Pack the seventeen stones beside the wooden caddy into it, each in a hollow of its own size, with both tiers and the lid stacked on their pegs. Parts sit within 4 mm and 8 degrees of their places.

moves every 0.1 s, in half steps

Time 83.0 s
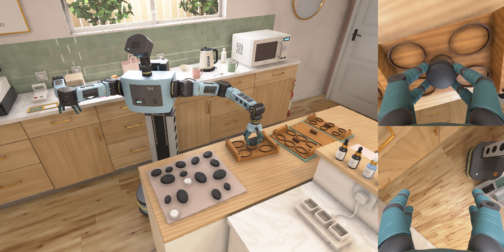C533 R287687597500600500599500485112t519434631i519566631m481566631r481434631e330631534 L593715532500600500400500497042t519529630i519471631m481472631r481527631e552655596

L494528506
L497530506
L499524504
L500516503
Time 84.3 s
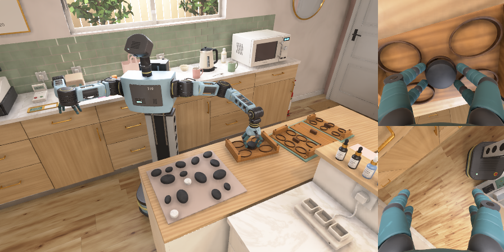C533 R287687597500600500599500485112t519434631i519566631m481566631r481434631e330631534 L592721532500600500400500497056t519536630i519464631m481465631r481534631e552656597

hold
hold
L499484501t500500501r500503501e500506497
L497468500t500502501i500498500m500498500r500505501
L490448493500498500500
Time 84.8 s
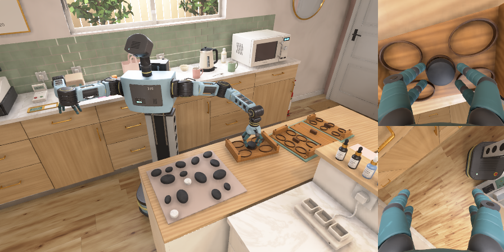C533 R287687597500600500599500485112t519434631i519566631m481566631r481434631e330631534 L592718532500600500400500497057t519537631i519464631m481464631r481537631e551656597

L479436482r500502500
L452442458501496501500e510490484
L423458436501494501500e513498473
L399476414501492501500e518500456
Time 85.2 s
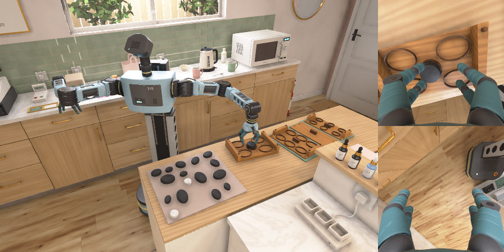C533 R287687597500600500599500485112t519434631i519566631m481566631r481434631e330631534 L583709524500600500400500494059t519538631i519462631m481463631r481538631e552654595

L386488405500490500500e521496448
L378494399500490500500e524494433
L376498398499490501500
L376500398499490501500
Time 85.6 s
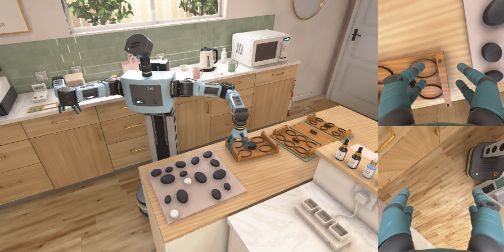C533 R287687597500600500599500485112t519434631i519566631m481566631r481434631e330631534 L563708507501600501401501488059t519538631i519462631m481463631r481538631e557653585

L376502398499490501500
L375506396499490501500
L376508398499488501500
L376510398499488501500
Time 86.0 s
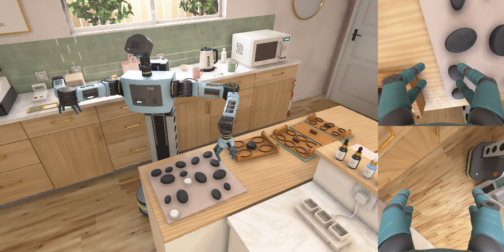C533 R287687597500600500599500485112t519434631i519566631m481566631r481434631e330631534 L542710488501600501402501482059t519538631i519462631m481463631r481538631e560646565

L376512398499490501500
L376512398497490503500
L376514398497490503500
L376512398497490503500
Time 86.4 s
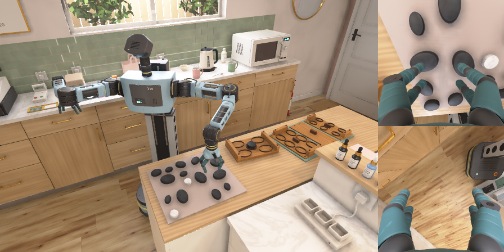C533 R287687597500600500599500485112t519434631i519566631m481566631r481434631e330631534 L522712470501600502403501476059t519538631i519462631m481463631r481538631e554638540

L373512398497490503500
L373512398496490501500
L376512398496490501500e389496385
L382512403497490500500e383500402
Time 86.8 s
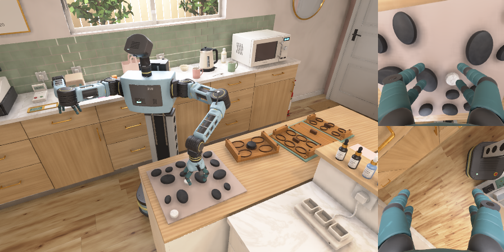C533 R287687597500600500599500485112t519434631i519566631m481566631r481434631e330631534 L501714453500600502405501470059t519538631i519462631m481463631r481538631e539635518

L392510410496490501500
L410510429496492501500
L432508444
L459506465
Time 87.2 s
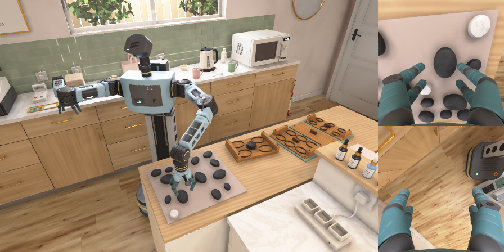C533 R287687597500600500599500485112t519434631i519566631m481566631r481434631e330631534 L486716440500600501406500466059t519538631i519462631m481463631r481538631e521637505

L480502480497498500500
L494500492
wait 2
L501500501
hold
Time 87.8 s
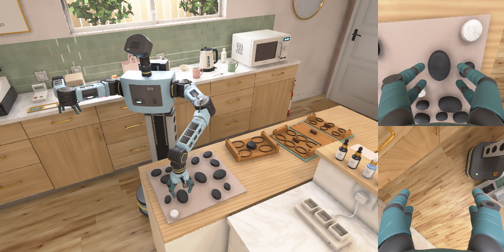C533 R287687597500600500599500485112t519434631i519566631m481566631r481434631e330631534 L484716438500600500406500465059t519538631i519462631m481463631r481538631e518638504

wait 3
L503500503
hold
hold
L506510500
L508520500
L508536500
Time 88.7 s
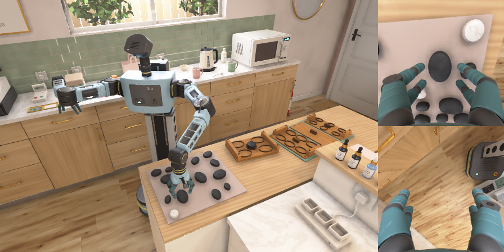C533 R287687597500600500599500485112t519434631i519566631m481566631r481434631e330631534 L485718438500600500406500465059t519538631i519462631m481463631r481538631e517639504

L508542500
L504538501
L504528501499500501500
hold
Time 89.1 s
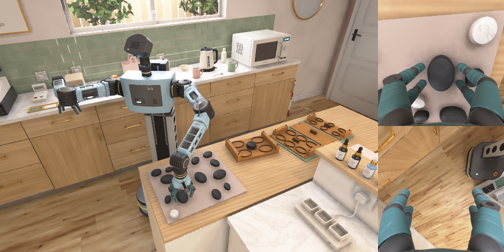C533 R287687597500600500599500485112t519434631i519566631m481566631r481434631e330631534 L486724438500600500406500465059t519538631i519462631m481463631r481538631e516643503

Lt500494500i500506500m500506500r500494500
Lt500488500i500512500m500511500r500488500
L500498503t500493500i500507500m500507500r500492500
Lt500497499i500506499m500506499r500494499
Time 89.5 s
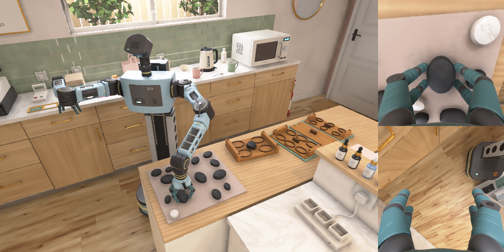C533 R287687597500600500599500485112t519434631i519566631m481566631r481434631e330631534 L486725438500600500406500465046t519531632i519469631m481468631r481532632e516643503

Lt499492498i500514497m500515497r500486497
Lt499486496i500522494m500524494r500478494
L501494501i500522494r500478494
L501480501
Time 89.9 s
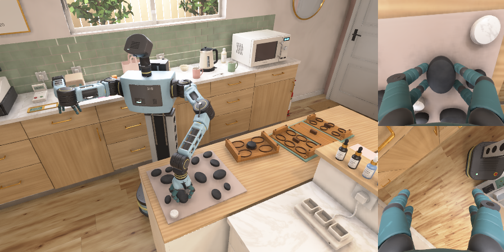C533 R287687597500600500599500485112t519434631i519566631m481566631r481434631e330631534 L486725438500600500406500465043t519530631i519470631m481470631r481531631e517643503

L503464503t500487497
L511444508500496500500
L526434520500490500500
L558442541500480500500
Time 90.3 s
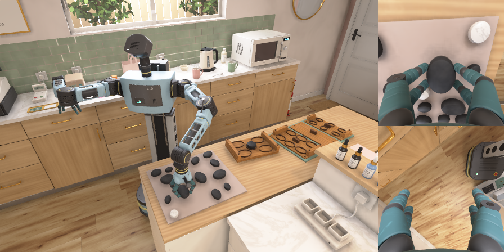C533 R287687597500600500599500485112t519434631i519566631m481566631r481434631e330631534 L488716440500600500407500462043t519530631i519470631m481470631r481531631e520639505

L591460562500470500500
L619476578501462501500
L634484589501456501500e610484588
L639486595503454500500
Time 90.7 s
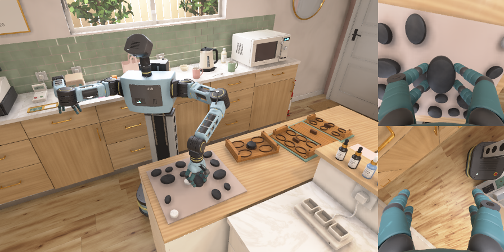C533 R287687597500600500599500485112t519434631i519566631m481566631r481434631e329631534 L508712453500600499418499443043t519530631i519470631m481470631r481531631e538635517

L641488597503452500500
L639488598503452500500
L641488597503452500500
L641488597503452500500
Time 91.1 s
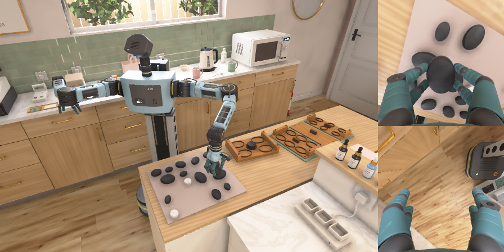C533 R287687597500600500599500485112t519434631i519566631m481566631r481434631e330631534 L531710469499600499437499422043t519530631i519470631m481470631r481531631e554637538

L641488597503452500500
L641488597501452499500
L642490598503452497500
L642490598503452497500e508542603
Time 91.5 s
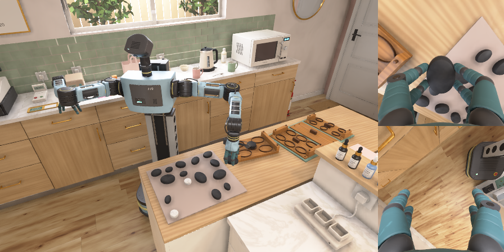C533 R287687597500600500599500485112t519434631i519566631m481566631r481434631e330631534 L555708485499600499461499408043t519530631i519470631m481470631r481531631e560644560

L642492598503452500500e501536593
L641494597503452500500e495534579
L642498598501452499500
L642498598501452499500
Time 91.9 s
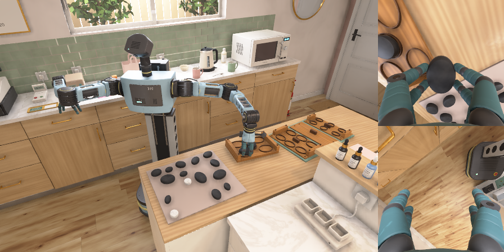C533 R287687597500600500599500485112t519434631i519566631m481566631r481434631e330631534 L579707502499600499488499401043t519530631i519470631m481470631r481531631e559650574

L642500598501452499500
L639498598501452499500e496510524
L635500594503454497500
L619506584503460497500
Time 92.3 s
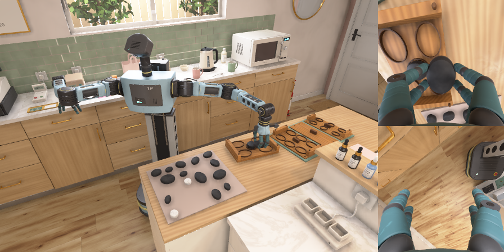C533 R287687597500600500599500485112t519434631i519566631m481566631r481434631e330631534 L602708518498600500515500401043t519530631i519470631m481470631r481531631e558652580

L597516570503468497500
L565532548500478497500
L537542528500486497500
L516538513
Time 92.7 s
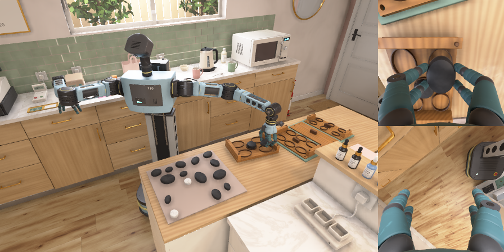C533 R287687597500600500599500485112t519434631i519566631m481566631r481434631e330631534 L613714525499600500528500404043t519530631i519470631m481470631r481531631e558651578

L506524506
hold
hold
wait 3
L496496501
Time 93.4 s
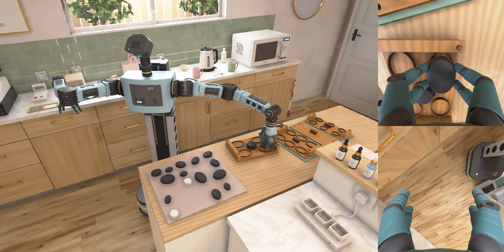C533 R287687597500600500599500485112t519434631i519566631m481566631r481434631e330631534 L613716526499600500528500404043t519530631i519470631m481470631r481531631e558652578

hold
L496496501
hold
hold
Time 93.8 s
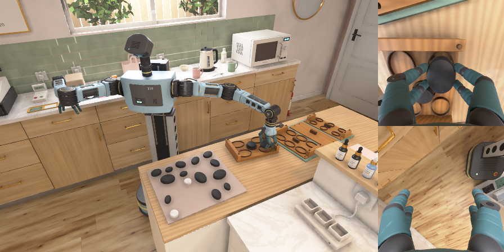C533 R287687597500600500599500485112t519434631i519566631m481566631r481434631e330631534 L613716525500600500528500404043t519530631i519470631m481470631r481531631e558652578

L497506503500502500500e500506500
L496514501e499510499
L496522501
L499522501500502500500
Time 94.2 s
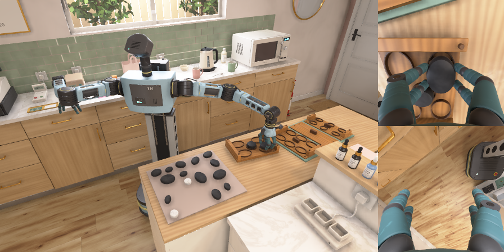C533 R287686597500600500599500485112t519434631i519566631m481566631r481434631e330631534 L612719525500600500527500404043t519530631i519470631m481470631r481531631e558653578

L499518501
L499510501
L499504501
L499500501t500491498i500516496m500517495r500484496
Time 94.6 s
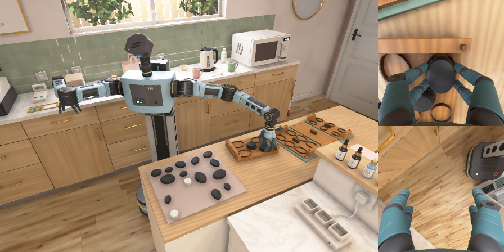C533 R287687597500600500599500485112t519434631i519566631m481566631r481434631e330631534 L612721525499600500527500404043t519530631i519470631m481470631r481531631e558653577

Lt500497499i500505499m500506499r500494499
Lt500501500i500499500m500499500r500501500
Lt500503500i500497500m500497500r500503500
Lt500505500i500495500m500495500r500505500
Lt500506500i500494500m500494500r500505500
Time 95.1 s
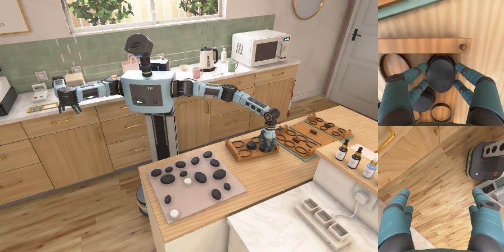C533 R287687597500600500599500485112t519434631i519566631m481566631r481434631e330631534 L612721525499600500527500404050t519533631i519467631m481467631r481534631e558653577

Lm500496500r500503500
Lt499502500
Li500499500
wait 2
L499484501
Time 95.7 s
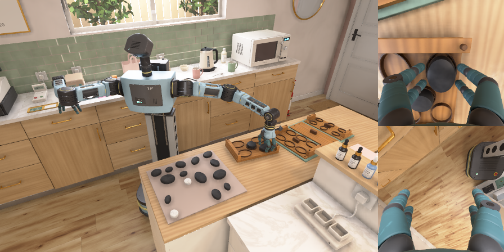C533 R287687597500600500599500485112t519434631i519566631m481566631r481434631e330631534 L612721525499600500527500404058t518537631i519463631m481463631r481537631e558653577

L497466500i500499500m500499500r500501500
L490444496
L476432487500498500500e499492516
L445442465500494500500e499498513
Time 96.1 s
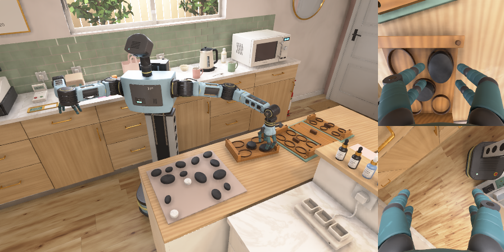C533 R287687597500600500599500485112t519434631i519566631m481566631r481434631e330631534 L611714524500600500527500404059t518537631i519462631m481462631r481537631e558652579

L412462444500490500500e497504511
L383478425500488500500e500504500
L368488415500486500500e503502486
L359492409500486503500e505496472
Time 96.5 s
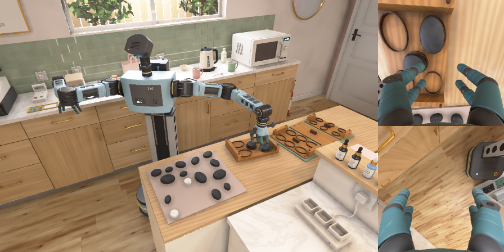C533 R287687597500600500599500485112t519434631i519566631m481566631r481434631e330631534 L594708513501600500533500406059t518537631i519462631m481462631r481538631e558652580

L356494406500484503500e507492459
L356496406500484503500
L355502408500484503500
L355512408499484501500
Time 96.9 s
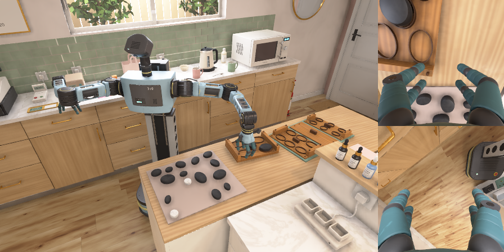C533 R287687597500600500599500485112t519434631i519566631m481566631r481434631e330631534 L571708496501600501542500409059t518537631i519462631m481462631r481538631e559650572

L356522409499486501500
L365530415499486501500
L374534420499486504500
L395532436497488503500
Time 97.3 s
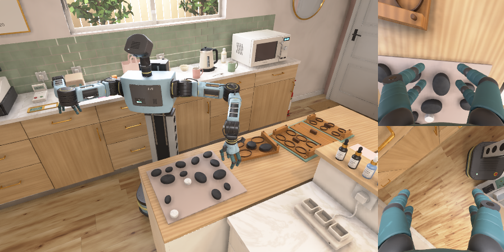C533 R287687597500600500599500485112t519434631i519566631m481566631r481434631e330631534 L548712481501600501550500413059t518537631i519462631m481462631r481538631e559643554

L419526451497492503500
L450518471
L472510483
L489504494499498501500
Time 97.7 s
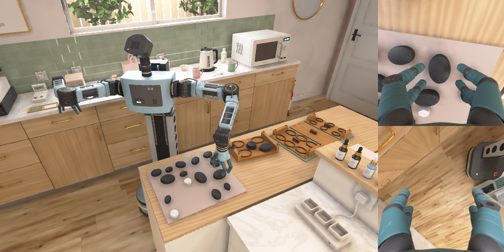C533 R287687597500600500599500485112t519434631i519566631m481566631r481434631e330631534 L537716474501600500553500415059t518537631i519462631m481462631r481538631e556640545

hold
hold
hold
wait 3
L497510503
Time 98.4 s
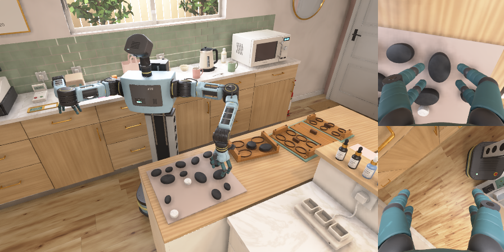C533 R287687597500600500599500485112t519434631i519566631m481566631r481434631e330631534 L537716473500600500553500415059t518537631i519462631m481462631r481538631e556640544

L496522504500502500500
L494536506
L496542504500504500500
L497538503
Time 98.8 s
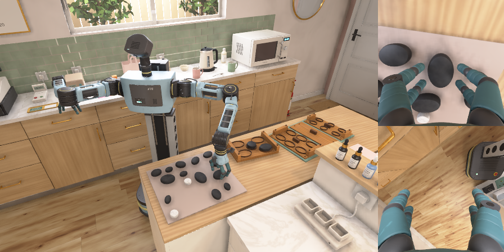C533 R287687597500600500599500485112t519434631i519566631m481566631r481434631e330631534 L536722474500600500552500415059t518537631i519462631m481462631r481538631e556640543

L499528501
L499514501499500501500
Lt500494500i500506500m500506500r500494500
Lt500498500i500502500m500502500r500498500
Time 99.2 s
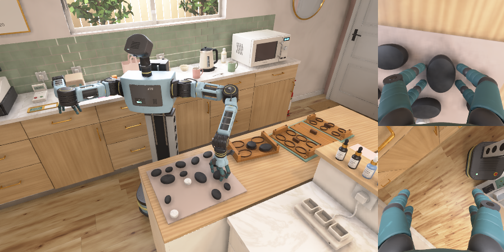C533 R287687597500600500599500485112t519434631i519566631m481566631r481434631e330631534 L536725474500600500552500414054t518535631i519464631m481464631r481535631e555640541

L500498503t500493500i500510499m500510499r500490499
Li500505500m500505500r500495500
Li500505500m500505500r500495500
Li500504500m500504500r500496500
L500496503t500492499i500514498m500513498r500487498
